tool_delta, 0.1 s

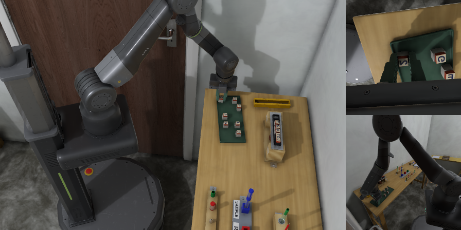R 203 1248 1081, 0 100 0, 99 0 -15, 19. Base. Camera 1274, 0 78 62, 100 1 0

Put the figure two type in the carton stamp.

R500500494500500500481 B500500500
